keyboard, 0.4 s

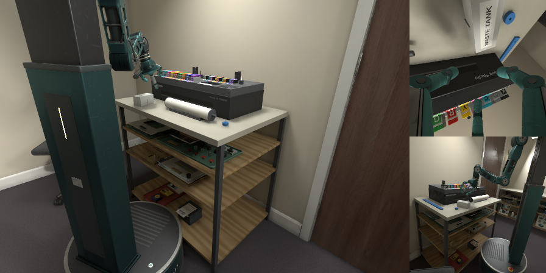R -291 188 1284, 7 73 68, -38 -61 70, 80, tips 0 -48 153, 42 24 152, -42 24 152. Base. Camera 1107, 1 38 92, 100 -2 0

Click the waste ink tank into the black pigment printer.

> a28 f14 s8 k11 q24 l12
